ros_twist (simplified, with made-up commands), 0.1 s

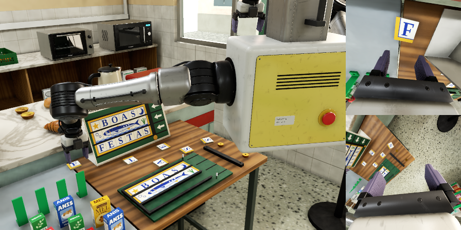R 507 -60 544, 21 0 -98, 0 -100 0, 94. L 390 671 66, -1 1 -100, 51 -86 -2, 61. Base. Camera -724 388 697, 92 -10 -39, -12 -99 -2

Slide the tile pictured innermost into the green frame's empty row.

right_twist: {linear: {x: 0.000, y: 0.000, z: 0.000}, angular: {x: 0.00, y: 0.00, z: 0.00}}
right_gripper: {position: 0.094}
left_twist: {linear: {x: 0.106, y: 0.081, z: -0.089}, angular: {x: -0.10, y: -0.05, z: -0.03}}
left_gripper: {position: 0.061}
cmd_vel: {linear: {x: 0.000, y: 0.000}, angular: {z: 0.00}}
